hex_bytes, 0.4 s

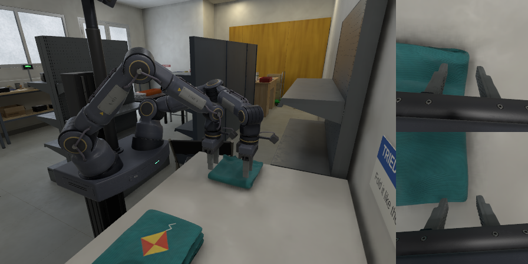R 52 423 794, 0 100 0, -46 0 -89, 46. L 181 422 727, 0 100 0, -46 0 -89, 47. Base. Camera 1302, -1 33 94, 100 3 0

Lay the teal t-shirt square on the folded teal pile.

8048168178008008009457FB81E8168047F9801935800800800
